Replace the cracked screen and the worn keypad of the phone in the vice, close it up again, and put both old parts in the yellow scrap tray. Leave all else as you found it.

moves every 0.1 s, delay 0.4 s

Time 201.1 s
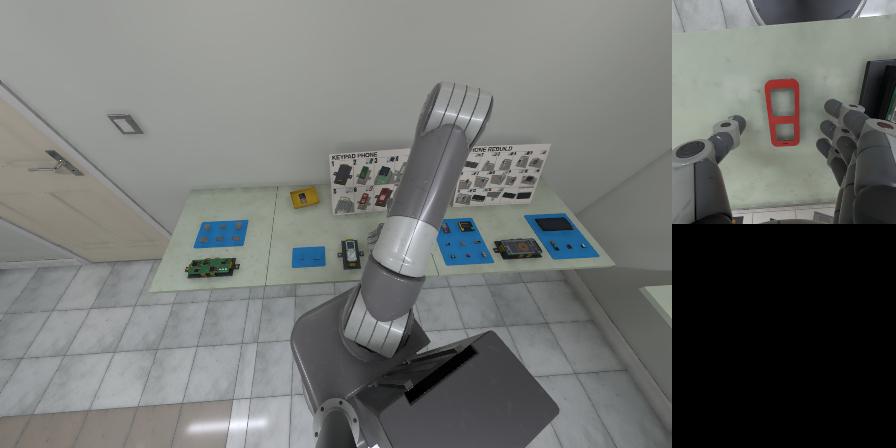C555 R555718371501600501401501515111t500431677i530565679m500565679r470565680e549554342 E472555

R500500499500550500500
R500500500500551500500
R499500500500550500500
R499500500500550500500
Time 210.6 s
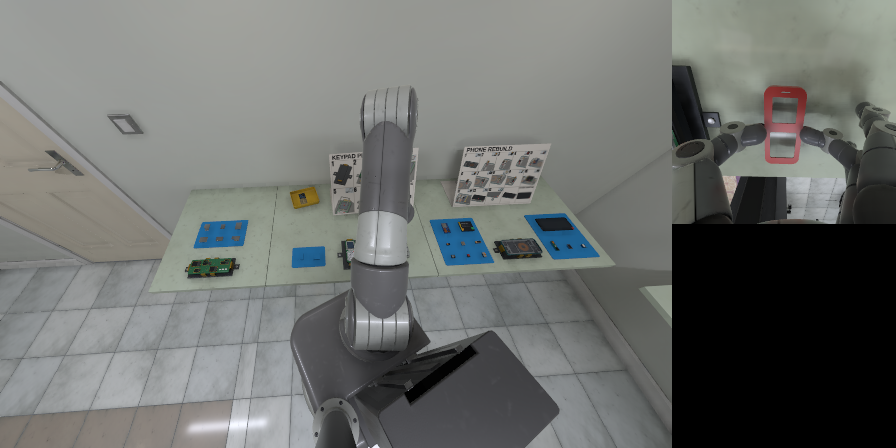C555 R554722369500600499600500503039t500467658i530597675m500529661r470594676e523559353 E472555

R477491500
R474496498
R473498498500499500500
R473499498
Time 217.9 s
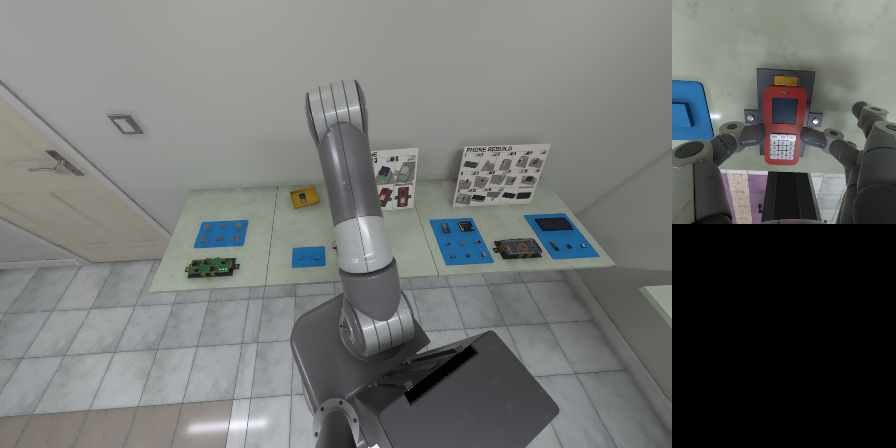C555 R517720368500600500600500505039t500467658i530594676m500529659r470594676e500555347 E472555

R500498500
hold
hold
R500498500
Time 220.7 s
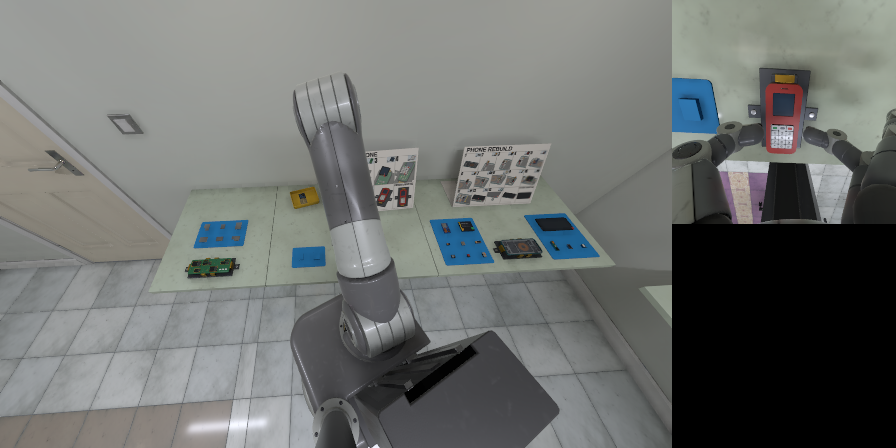C555 R517712367500600500600500504046t500464658i530625657m500533660r470624657e495550341 E472555

hold
hold
R503496500t500497503m500505505
R506490500t500493511m500513518
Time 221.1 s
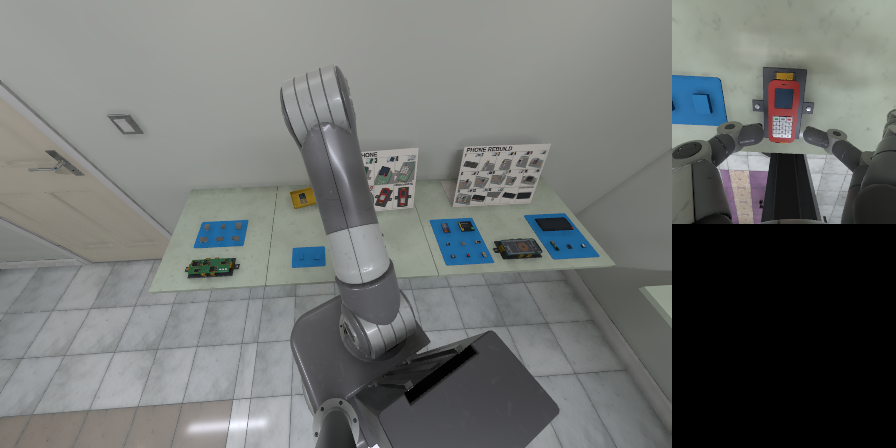C555 R517707368500600500600500505046t500464658i530625657m500533660r470624657e493547336 E472555

R508484500t500481517m500516515
R509479500t500476514m500523511
R515477501t500473508m500526503
R523477502t500469503m500529502
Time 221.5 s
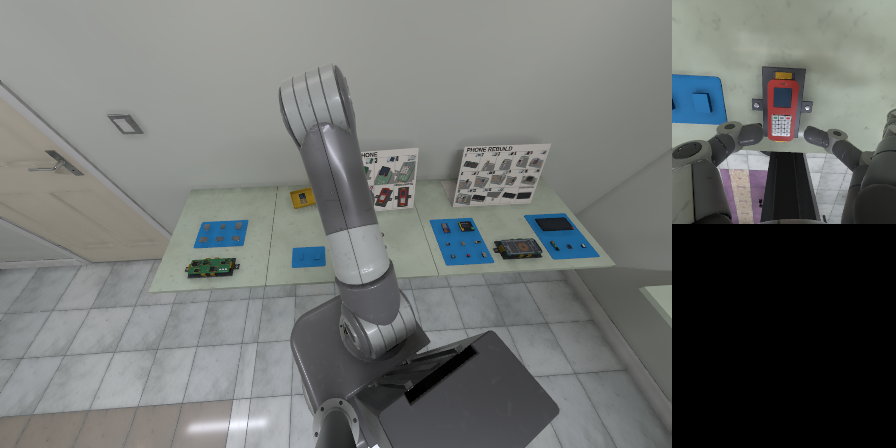C555 R518705367500600500600500505054t500462661i530625657m500539667r470624657e493546335 E472555

R529481503t500471500m500527500
R533485504t500479500m500521500
R535487504t500487499m500512499
R536488503t500495500
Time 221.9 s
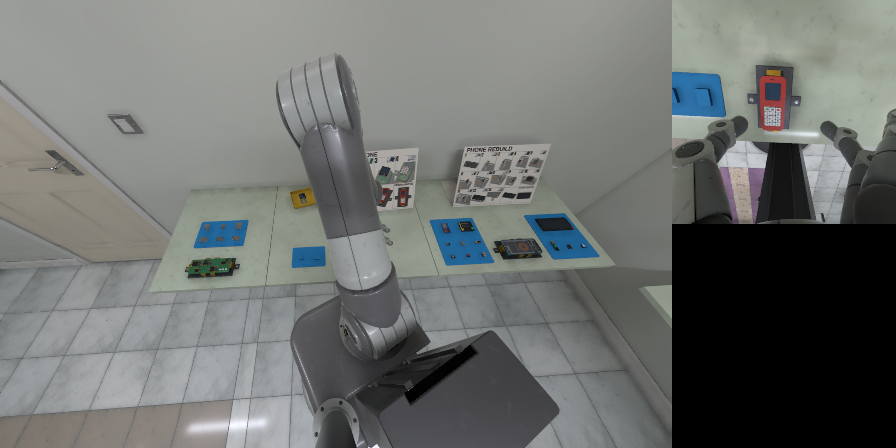C555 R525695368500600500600500505115t500431677i530625657m500569679r470624657e495540328 E472555

R534488501t500496499m500501500
R532489500
R528491500
R524493500
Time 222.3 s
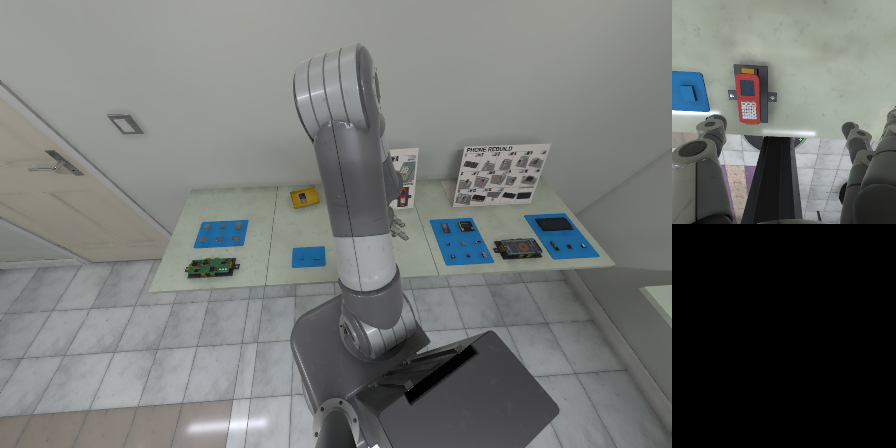C555 R538690369499600500600501505152t500410677i530625657m500590678r470624657e500538328 E472555

R517495500
R511496500
R505498500
hold
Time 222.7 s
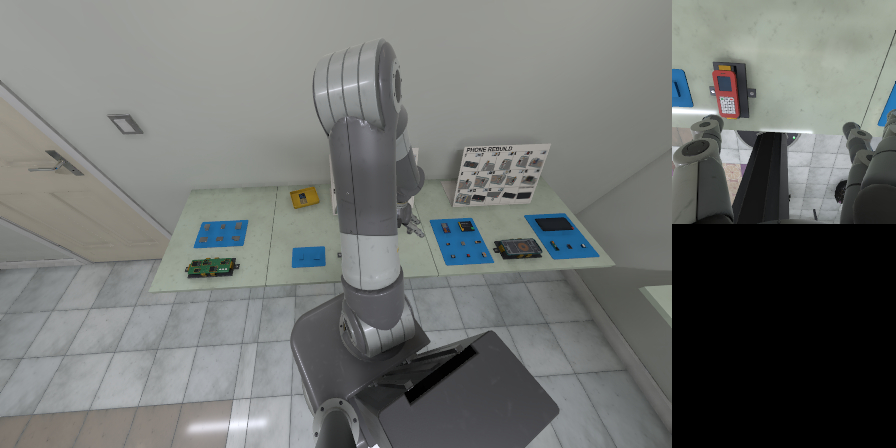C555 R552685369499600500600501505152t500407676i530625657m500591678r470624657e508537328 E472555

hold
R500500500
hold
hold
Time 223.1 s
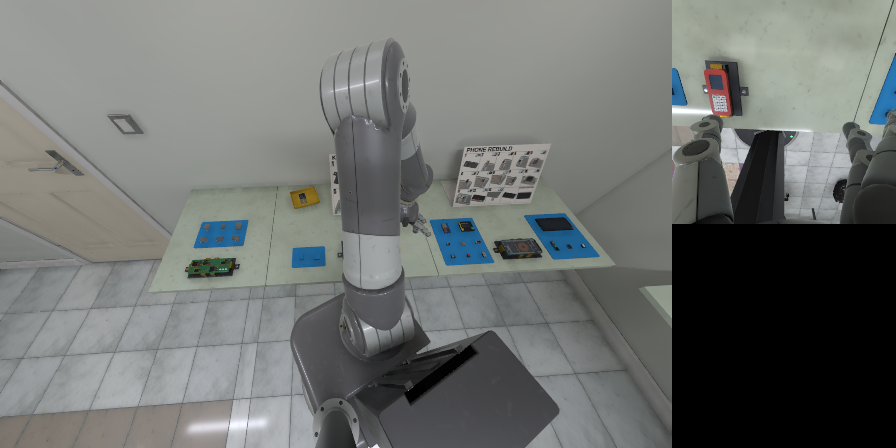C555 R555684369499600500600501505152t500407676i530625657m500591678r470624657e509537328 E472555

hold
hold
hold
hold
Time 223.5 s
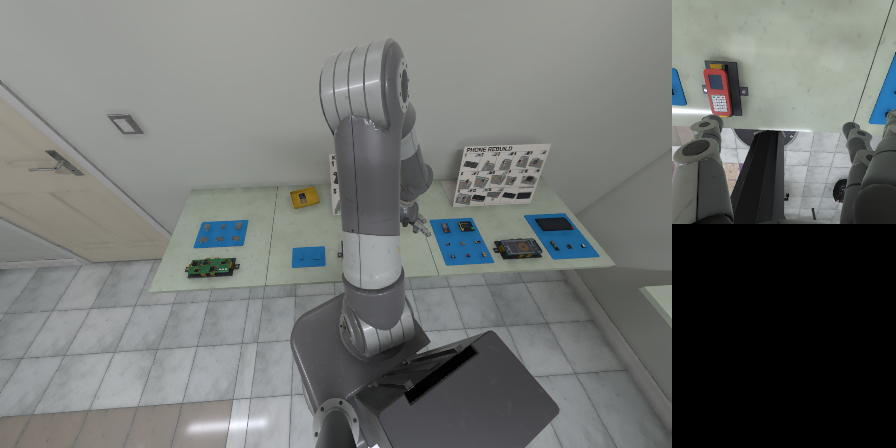C555 R555684369500600500600500505152t500407676i530625657m500591678r470624657e509537328 E472555

hold
hold
hold
hold
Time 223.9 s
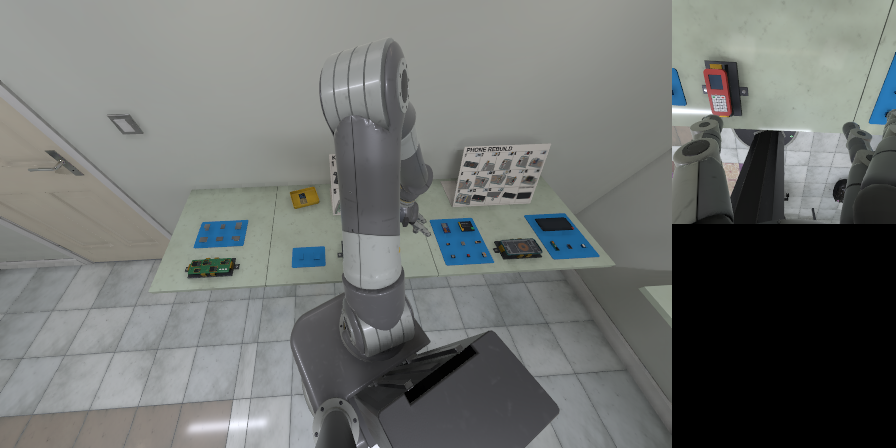C555 R555684369500600500600500505152t500407676i530625657m500591678r470624657e509537328 E472555

done
